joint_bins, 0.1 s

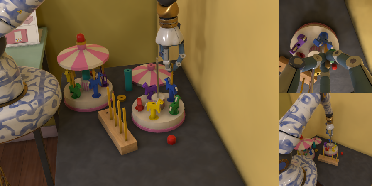R joints 1 46 18 81 -22 55 85, 607 78 172, 3 -8 -100, 48 -87 8, 0, tips 0 -6 145, 9 3 146, -8 4 146. Torso joints 571. Base. Camera 339 -945 759, 12 83 -55, 98 -18 -4

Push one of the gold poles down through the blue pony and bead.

128 128 128 128 128 128 128 0 128 128 128 128 128 128 128 128 128 128 128 128 128
